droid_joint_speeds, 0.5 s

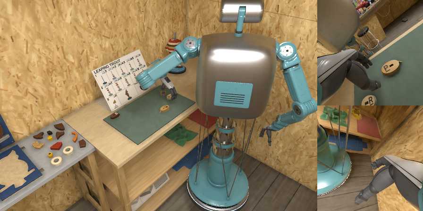R joints -31 28 -17 80 43 -19 -23, 100 -281 638, -28 3 -96, 91 34 -25, 96, tips 15 -12 123, 21 106 124, 4 106 125. L joints -50 47 32 122 87 -98 -110, 100 390 930, -6 3 -100, 44 90 0, 57, tips 15 -11 124, 22 -83 126, 4 -82 125. Torso joints 420. Base. Camera -1300 96 1950, 77 20 -61, 21 -98 -5

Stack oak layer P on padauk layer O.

[0.00, 0.00, 0.00, 0.00, 0.00, 0.00, 0.00, 0.00, 0.000, 0.000, 0.000, 0.000, 0.000, 0.000, 0.000, 0.000, 0.000, -0.08, -0.02, -0.06, 0.03, -0.11, 0.02, -0.16, 0.41, 0.000, 0.000, 0.000, 0.000, 0.000, 0.000, 0.000, 0.000, 0.000, 0.000, 0.000, 0.000, 0.000]
